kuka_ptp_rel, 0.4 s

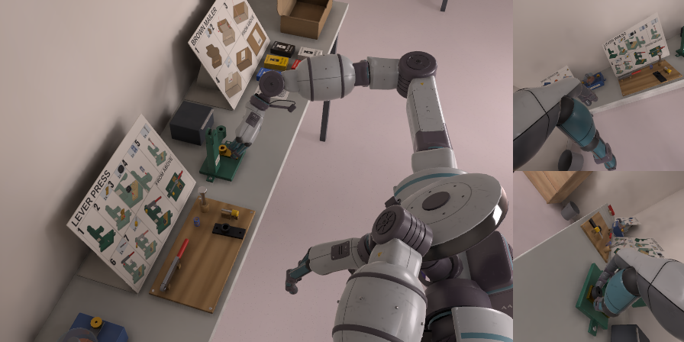R joints 105 95 -73 101 130 -51 -92, 652 -571 30, 44 -3 -90, 27 96 10, 8, tips 14 38 153, 24 78 153, 9 56 79. L joints 161 45 -63 141 110 -107 99, 392 87 346, 0 0 -100, -100 0 0, 119, tips 21 14 152, 30 -130 154, 6 -130 154. Torso joints 278. Base. Camera 497 734 1460, 4 -65 -76, -100 -6 -1

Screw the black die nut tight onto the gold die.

R: PTP_REL {A1 -1.05, A2 1.93, A3 0.26, A4 4.84, A5 -9.63, A6 8.45, A7 16.04}
R: GRIP(0.0)
R: SET_thumb({thumb_x 2.3, thumb_y 0.9, thumb_z 0.0})
L: PTP_REL {A1 -0.05, A2 -0.07, A3 -0.07, A4 -0.05, A5 -0.09, A6 0.00, A7 -0.02}
